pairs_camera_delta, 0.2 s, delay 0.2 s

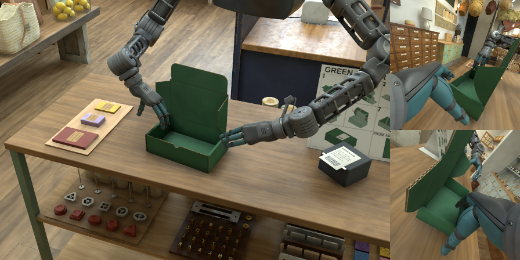R -148 -42 1514, -1 82 57, 86 29 -41, 96, tips 15 -13 123, 21 106 124, 4 106 125, -12 107 122. L 141 18 1388, -43 22 88, 88 -12 46, 96, tips 15 12 123, 21 -106 124, 4 -106 125, -13 -107 122. Base. Camera 1776, 1 -82 -57

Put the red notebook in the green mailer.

R: position x=-66 y=+0 z=+12 rotation rx=-0.2 ry=+11.9 rz=+8.9 thumb thumb_x=+0 thumb_y=+0 thumb_z=+0 index index_x=+0 index_y=-1 index_z=+0 middle middle_x=+1 middle_y=-1 middle_z=+0 ring ring_x=+0 ring_y=+0 ring_z=+0 | L: position x=-5 y=+15 z=-8 rotation rx=-13.1 ry=+8.3 rz=+8.5 thumb thumb_x=+0 thumb_y=+1 thumb_z=+0 index index_x=+0 index_y=-1 index_z=+0 middle middle_x=+0 middle_y=-1 middle_z=+0 ring ring_x=+0 ring_y=+0 ring_z=+0 | base forward=+0 left=+0 turn_left=+0.0
